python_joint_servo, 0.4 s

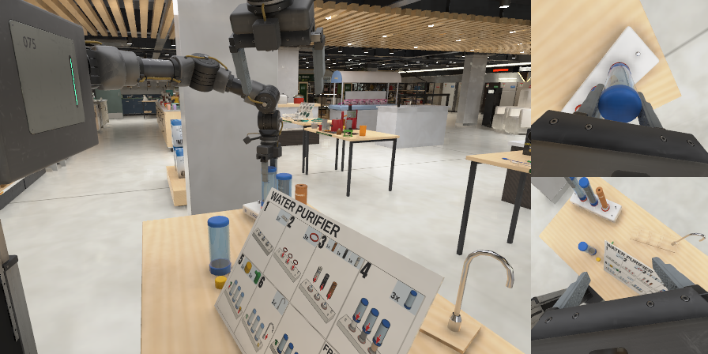R joints 104 34 -69 107 -84 14 -75, 532 -120 487, 21 46 -86, 91 -42 0, 110. L joints 94 42 -124 57 -64 19 74, 597 504 167, 0 0 -100, 58 82 0, 55. Torso joints 848. Base. Camera 437 -665 480, 12 96 -26, 99 -12 0
right.servo_j([1.822, 0.585, -1.201, 1.862, -1.463, 0.241, -1.308])
right.gripper.move(0.110)
left.servo_j([1.633, 0.726, -2.160, 1.000, -1.120, 0.326, 1.292])
left.gripper.move(0.055)
torso.move(0.848)
base.move(0.000, 0.000, 0.000)

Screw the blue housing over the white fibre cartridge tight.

right.servo_j([1.829, 0.580, -1.202, 1.855, -1.466, 0.245, -1.308])
left.servo_j([1.647, 0.718, -2.200, 0.992, -1.106, 0.361, 0.355])
left.gripper.move(0.051)
torso.move(0.846)
